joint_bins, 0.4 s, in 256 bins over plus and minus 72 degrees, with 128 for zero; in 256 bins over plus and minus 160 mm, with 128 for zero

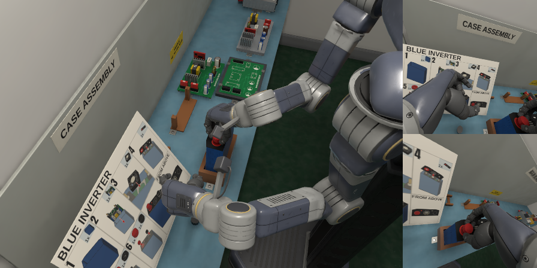R joints -52 23 -11 92 -36 -115 82, 362 53 202, 1 1 -100, 81 -58 0, 18, tips 14 30 124, 24 64 125, 6 63 125, -10 43 56, -22 42 51. L joints 43 -4 -1 115 55 -87 0, 405 234 251, 20 -74 -65, -96 -27 0, 32, tips 15 -14 124, 15 -79 126, 6 -44 74, -10 -40 66, -22 -39 60. Torso joints 687. Base. Camera 253 622 950, 16 -59 -79, -96 -29 2

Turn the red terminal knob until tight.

91 139 180 115 102 128 137 47 125 117 131 129 135 130 128 132 129 128 128 128 128 128 128 128 128 128 128 128 128 128 86 128 128 128 128 128 128 128 128 128 128 128 128 128 128 128 129 128 128 128
